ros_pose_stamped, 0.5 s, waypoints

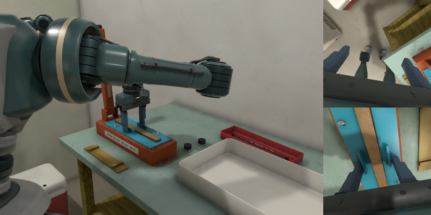R 343 -261 73, 0 0 -100, -77 64 0, 62. L 473 87 192, 0 0 -100, 0 -100 0, 110. Base. Camera -517 -463 462, 93 11 -34, 12 -99 0
right_pose: {position: {x: 0.3433, y: -0.2610, z: 0.0730}, orientation: {x: -0.426, y: 0.905, z: -0.001, w: 0.002}}
right_gripper: {position: 0.0622}
left_pose: {position: {x: 0.4727, y: 0.0868, z: 0.1916}, orientation: {x: -1.000, y: 0.000, z: 0.000, w: 0.000}}
left_gripper: {position: 0.1100}
base: {forward: 0.0000, left: 0.0000, turn_left: 0.000}

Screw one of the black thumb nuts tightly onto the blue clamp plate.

right_pose: {position: {x: 0.3429, y: -0.2658, z: 0.1027}, orientation: {x: -0.442, y: 0.897, z: 0.001, w: 0.003}}
right_gripper: {position: 0.0665}
base: {forward: 0.0001, left: 0.0000, turn_left: 0.000}
